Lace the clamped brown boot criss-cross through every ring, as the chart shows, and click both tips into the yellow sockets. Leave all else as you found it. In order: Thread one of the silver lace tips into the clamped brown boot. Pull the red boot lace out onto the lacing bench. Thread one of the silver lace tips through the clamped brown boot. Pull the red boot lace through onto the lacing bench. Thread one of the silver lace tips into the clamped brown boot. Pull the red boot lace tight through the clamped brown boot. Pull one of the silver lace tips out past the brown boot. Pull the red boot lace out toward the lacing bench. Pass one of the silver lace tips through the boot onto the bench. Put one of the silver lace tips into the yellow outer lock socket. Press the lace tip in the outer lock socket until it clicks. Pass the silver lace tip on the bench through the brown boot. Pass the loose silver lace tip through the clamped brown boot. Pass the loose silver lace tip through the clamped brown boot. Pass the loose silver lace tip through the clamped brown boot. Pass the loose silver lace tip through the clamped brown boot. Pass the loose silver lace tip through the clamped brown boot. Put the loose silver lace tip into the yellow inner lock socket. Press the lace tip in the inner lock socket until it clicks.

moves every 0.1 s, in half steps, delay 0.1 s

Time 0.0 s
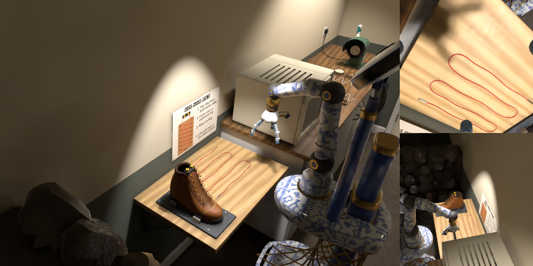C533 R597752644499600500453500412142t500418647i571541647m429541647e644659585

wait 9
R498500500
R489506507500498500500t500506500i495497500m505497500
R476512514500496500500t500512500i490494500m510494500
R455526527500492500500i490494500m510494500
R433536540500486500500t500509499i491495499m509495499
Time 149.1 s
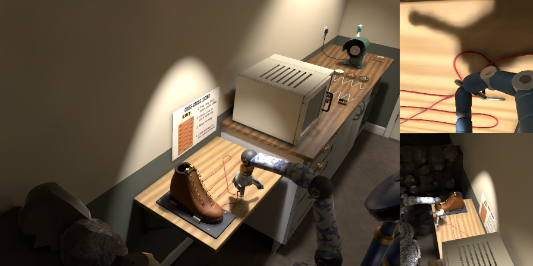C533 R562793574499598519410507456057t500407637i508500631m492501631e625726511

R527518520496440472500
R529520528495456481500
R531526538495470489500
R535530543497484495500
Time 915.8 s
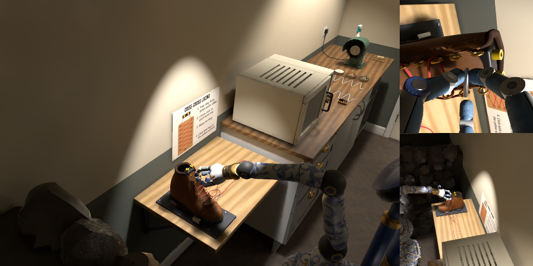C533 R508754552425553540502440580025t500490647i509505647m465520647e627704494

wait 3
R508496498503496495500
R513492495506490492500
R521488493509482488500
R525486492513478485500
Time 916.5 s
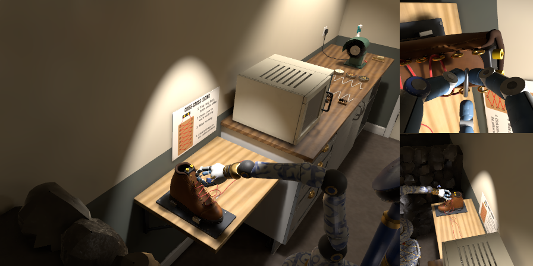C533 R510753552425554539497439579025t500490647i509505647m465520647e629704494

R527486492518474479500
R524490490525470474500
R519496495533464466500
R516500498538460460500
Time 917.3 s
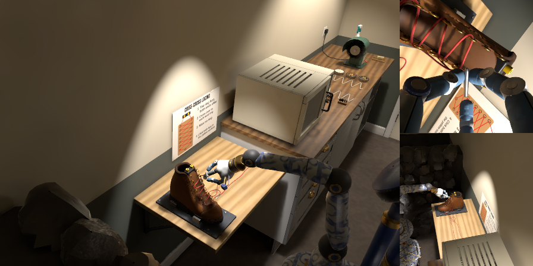C533 R519752550436570531438429533025t500490647i509505647m465520647e632703496

R514502505540450462500
R514502507541448464500
R512504509541448466500
R512504509542448468500
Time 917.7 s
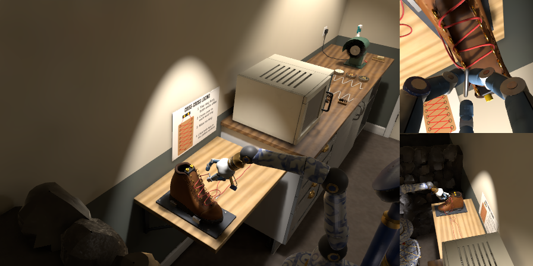C533 R522753550445577532417446487025t500490647i509505647m465520647e630704496

R512502509540446468500
R515502511539446466500
R513502511539446466500
R513502511537446467500
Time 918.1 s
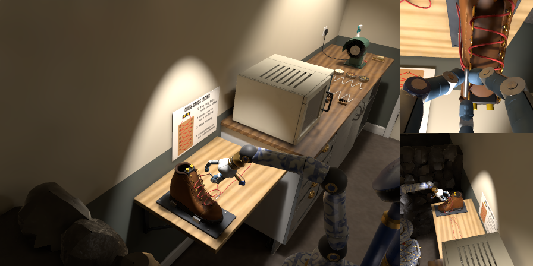C533 R525753553451580535421476443025t500490647i509505647m465520647e629704497

R517504519535446465500
R521508528533446466500
R523510536529446467500
R526512541525448467500
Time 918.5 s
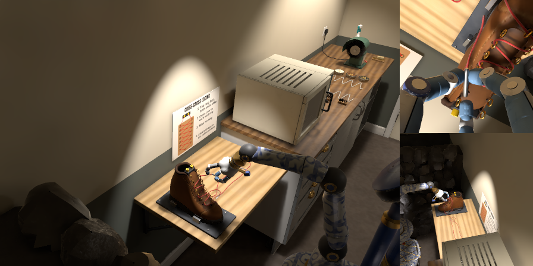C533 R528755557456581538448511415025t500490647i509505647m465520647e629704498

R526512541524450470500
R523510538522454472500
R519508528518466479500
R513504520511478487500
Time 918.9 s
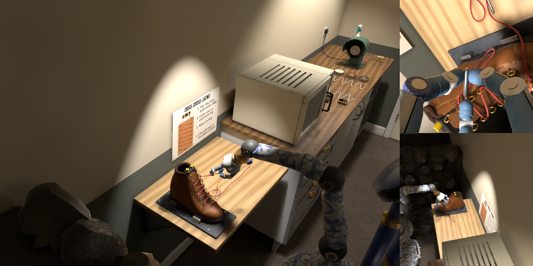C533 R533757565460584537485534407025t500490647i509505647m465520647e628705500

hold
R500500502501496498500
hold
R500500500
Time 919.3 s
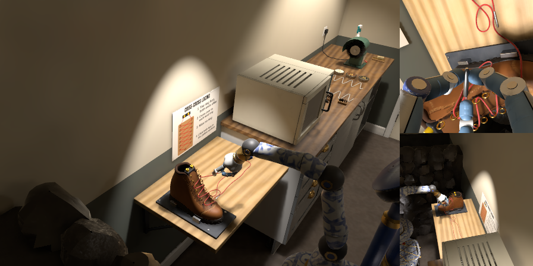C533 R535758567461584538497540408025t500490647i509505647m465520647e628705501

R502500501
R508504508
R518508516498498500500
R529514526498496500500
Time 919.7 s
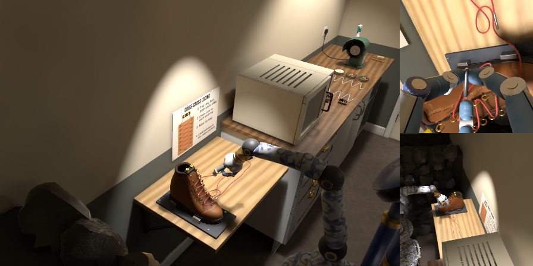C533 R536758568461584537498540408025t500490647i509505647m465520647e628705501

R537518535498496500500
R540522538498496500500
R542522539498494500500
R542522538498494500500
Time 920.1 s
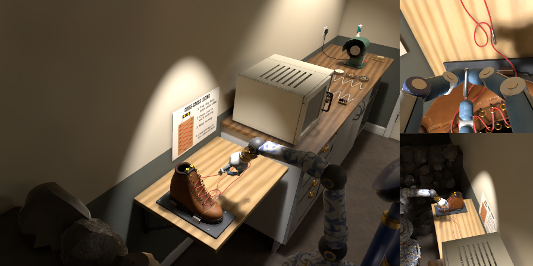C533 R543762575460585535500538408025t500490647i509505647m465520647e631704502

R540520538498496500500
R540520538498496500500
R540522538498494500500
R540522538
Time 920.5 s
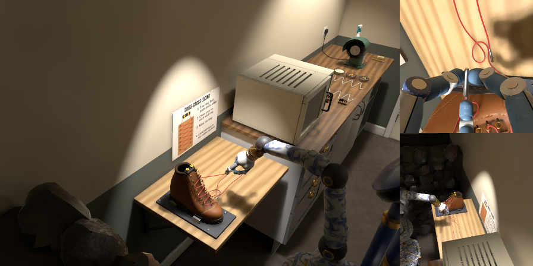C533 R551767583458585532504537407025t500490647i509505647m465520647e632704504

R540522538500496500500
R537522537
R535520537500498498500
R533520537
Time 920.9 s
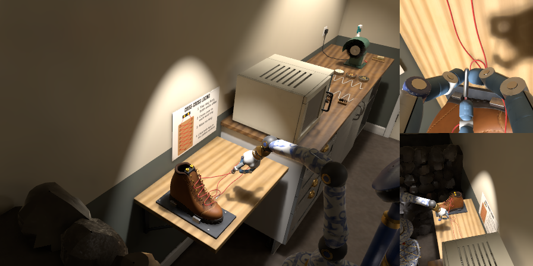C533 R559771591457585531506537407025t500490647i509505647m465520647e633705506

R533520537
R533522535500500498500
R533522535500498498500
R533522537e504506528
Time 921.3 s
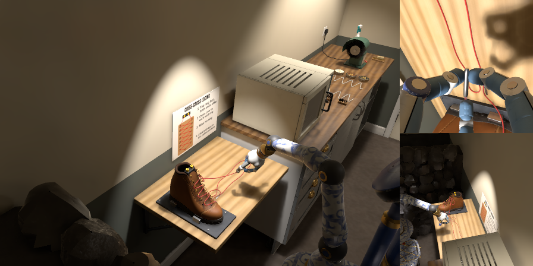C533 R566776599458586530507536407025t500490647i509505647m465520647e632706510

R535522537e518506535
R535520537500500498500e528508539
R535520537e530510540
R533522537e532510540
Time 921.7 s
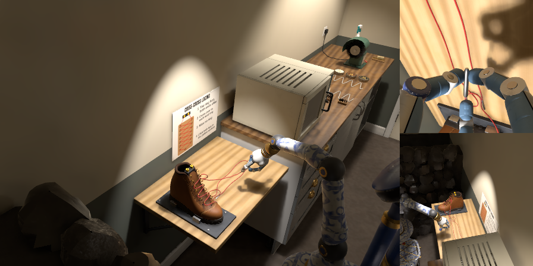C533 R573780607459586530508536407025t500490647i509505647m465520647e635707517

R533520537e532512540
R533520537500498500500e531514538
R533520535500498498500e529514536
R530518530e523512529
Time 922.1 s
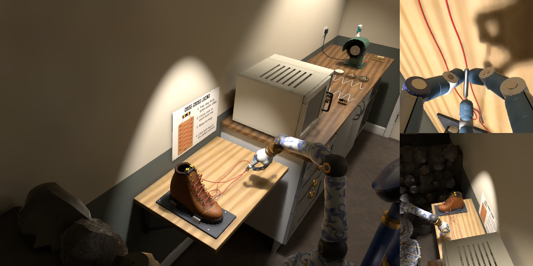C533 R580785614459586529509536407025t500490647i509505647m465520647e641710526

R521512522e519510520
R511506512
hold
R500500500
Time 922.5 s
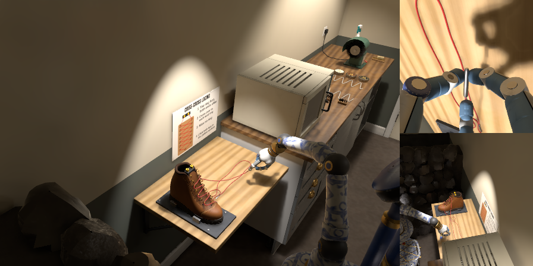C533 R584787618459587529510536407025t500490647i509505647m465520647e645712530

hold
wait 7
R503502503497502495500
R506504507493506487500
R508508515489512480500
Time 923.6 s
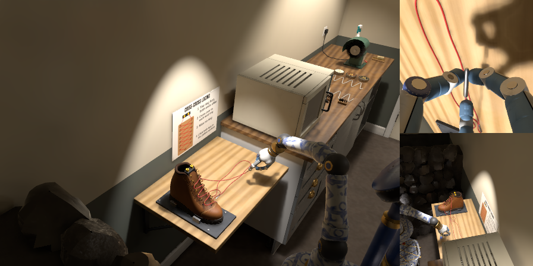C533 R584787619461587529510535407025t500490647i509505647m465520647e645712531

R512508518488516474500
R515508519488514474500
R515506519491512478500
R517506519494510485500
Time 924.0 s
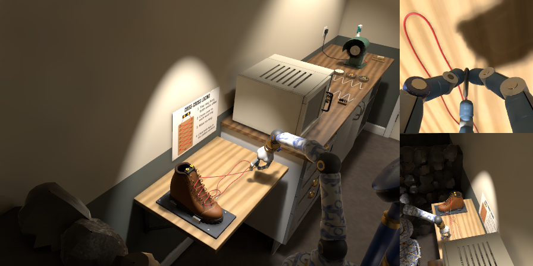C533 R586789622477594524506526404025t500490647i509505647m465520647e638716536

R514506517495506489500
R516506517496504493500
R514506517499502494500
R516504517499502496500
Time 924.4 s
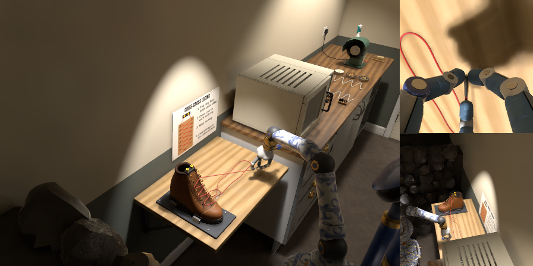C533 R590790625487597521503521402024t500491647i508504647m464521647e635720541

R516502515497500497500t500499500i501502500
R516504517497500497500
hold
R503500503
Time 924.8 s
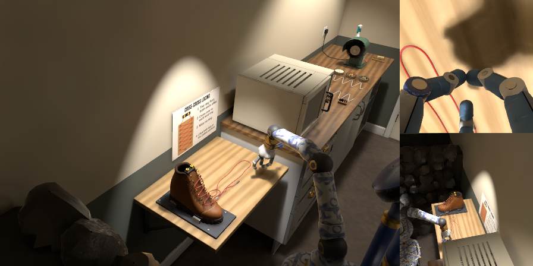C533 R593791629490598519503519402023t500491647i508505646m465520647e635722544

hold
hold
R508502508500500498500m499500500
R517502519498502499500
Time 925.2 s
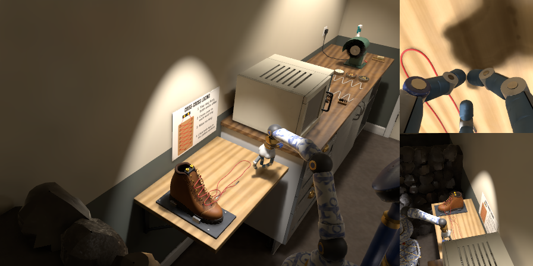C533 R593791629490598519503519402024t500490647i508505646m465520647e635722544

R519504520498502499500
R514502515500502498500
R508502506500500498500
hold
